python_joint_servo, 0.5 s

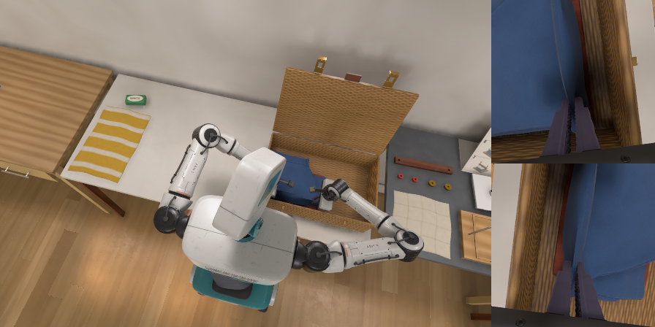R joints 92 72 -113 123 -101 62 -38, 379 -280 75, 11 14 -98, 99 0 11, 7. L joints 104 -3 -122 98 -88 49 9, 380 -83 76, 10 -14 -98, -99 0 -10, 7. Torso joints 386. Base. Camera -157 -39 1412, 43 8 -90, 25 -97 3
right.servo_j([1.603, 1.254, -1.971, 2.144, -1.767, 1.079, -0.663])
right.gripper.move(0.007)
left.servo_j([1.806, -0.054, -2.121, 1.715, -1.535, 0.862, 0.164])
left.gripper.move(0.007)
torso.move(0.386)
base.move(0.000, 0.000, 0.000)

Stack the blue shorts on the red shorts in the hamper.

right.servo_j([1.561, 1.262, -1.991, 2.157, -1.823, 1.042, -0.640])
right.gripper.move(0.005)
left.servo_j([1.785, -0.076, -2.154, 1.731, -1.585, 0.832, 0.223])
left.gripper.move(0.000)
